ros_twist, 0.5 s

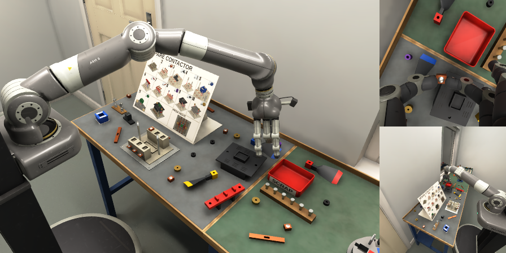R 673 -498 122, 8 -25 -97, -92 -40 3, 12, tips 0 -21 159, 30 95 176, 0 14 161, -30 95 176. Base. Camera -163 -877 831, 58 55 -60, 68 -74 -1

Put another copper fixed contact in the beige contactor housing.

twist: {linear: {x: -0.153, y: 0.155, z: 0.041}, angular: {x: 0.00, y: -0.02, z: -0.15}}
gripper: {position: 0.000}
thumb: {thumb_x: 0.000, thumb_y: 0.000, thumb_z: 0.000}
index: {index_x: 0.000, index_y: 0.000, index_z: 0.000}
middle: {middle_x: 0.000, middle_y: 0.000, middle_z: 0.000}
ring: {ring_x: 0.000, ring_y: 0.000, ring_z: 0.000}
cmd_vel: {linear: {x: 0.000, y: 0.000}, angular: {z: 0.000}}
